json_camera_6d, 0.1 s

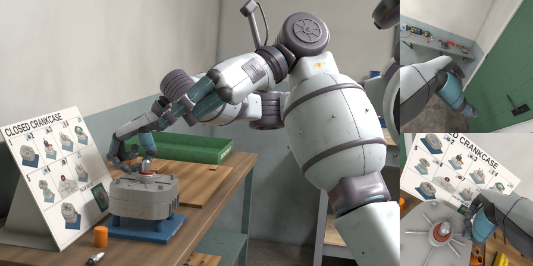R -180 102 1647, -6 99 15, -97 -10 21, 0, tips 23 46 132, 28 70 135, 9 54 82. L -43 -29 1008, -82 52 23, 14 -20 97, 68, tips 21 2 153, 21 -118 155, 9 -54 93. Base. Camera 1380, 7 -98 -17
{"right": {"position": [-0.180, 0.102, 1.647], "rotation": [-0.220, 0.137, -0.966, -0.973, -0.096, 0.208], "gripper": 0.000, "thumb": [0.023, 0.046, 0.132], "index": [0.028, 0.070, 0.135], "middle": [0.009, 0.054, 0.082]}, "left": {"position": [-0.043, -0.029, 1.008], "rotation": [-0.552, -0.829, -0.087, 0.144, -0.197, 0.970], "gripper": 0.068, "thumb": [0.021, 0.002, 0.153], "index": [0.021, -0.118, 0.155], "middle": [0.009, -0.054, 0.093]}, "base": [0.000, 0.000, 0.000]}

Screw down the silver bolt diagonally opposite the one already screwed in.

{"right": {"position": [-0.181, 0.103, 1.648], "rotation": [-0.392, 0.126, -0.911, -0.917, -0.130, 0.376], "gripper": 0.000, "thumb": [0.022, 0.047, 0.132], "index": [0.028, 0.070, 0.134], "middle": [0.009, 0.054, 0.083]}, "left": {"position": [-0.044, -0.028, 1.008], "rotation": [-0.552, -0.829, -0.087, 0.144, -0.198, 0.970], "gripper": 0.068, "thumb": [0.021, 0.002, 0.153], "index": [0.021, -0.118, 0.154], "middle": [0.009, -0.054, 0.093]}, "base": [0.000, 0.000, 0.000]}
